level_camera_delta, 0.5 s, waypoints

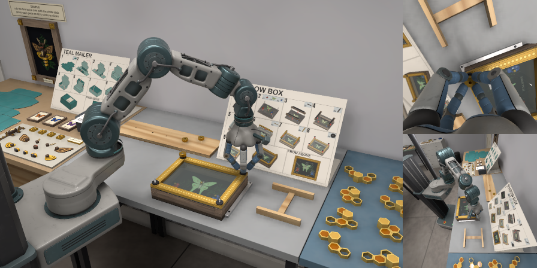R 109 756 1144, 0 100 0, -100 0 10, 18, tips 0 -18 156, 18 0 156, 0 19 157, -19 0 157. Base. Camera 846, -2 48 88, 100 4 0

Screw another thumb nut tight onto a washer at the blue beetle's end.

R500506500500502500485t500512494i479500488m500478488r521501488 B500500500
